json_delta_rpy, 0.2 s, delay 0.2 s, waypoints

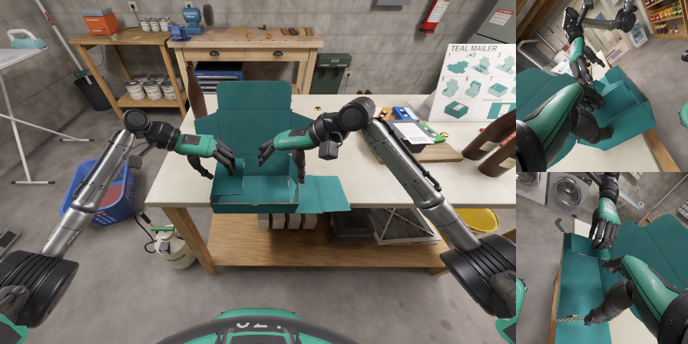R 440 -59 1017, -2 10 -99, 47 88 8, 96, tips 15 -12 123, 21 106 124, 4 106 125, -13 107 122, -28 104 103. L 454 107 991, 0 -34 -94, -1 94 -34, 45, tips 15 -16 124, 21 -77 126, 4 -76 125, -12 -78 121, -27 -80 109. Base. Head 0 45. Camera 102 0 1384, 67 0 -74, 0 -100 0

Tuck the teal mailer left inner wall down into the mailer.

{"right": {"position": {"x": -2.4, "y": -6.2, "z": 0.0}, "rotation": {"roll": 4.4, "pitch": 2.1, "yaw": -17.4}, "thumb": {"thumb_x": 0.1, "thumb_y": -0.7, "thumb_z": 0.0}, "index": {"index_x": 0.0, "index_y": 0.0, "index_z": 0.3}, "middle": {"middle_x": 0.1, "middle_y": 0.5, "middle_z": -0.4}, "ring": {"ring_x": 0.1, "ring_y": -0.1, "ring_z": 0.0}, "little": {"little_x": 0.5, "little_y": 0.6, "little_z": 0.2}}, "left": {"position": {"x": -0.9, "y": 1.3, "z": -3.4}, "rotation": {"roll": 0.8, "pitch": 0.6, "yaw": -0.1}, "grip": 0.46, "thumb": {"thumb_x": 0.1, "thumb_y": -0.1, "thumb_z": 0.0}, "index": {"index_x": 0.0, "index_y": -0.3, "index_z": 0.0}, "middle": {"middle_x": -0.1, "middle_y": -0.1, "middle_z": 1.0}, "ring": {"ring_x": 0.0, "ring_y": -0.2, "ring_z": 0.0}, "little": {"little_x": 0.0, "little_y": -0.1, "little_z": 0.0}}, "base": {"forward": -0.2, "left": 0.1, "turn_left": 0.0}}
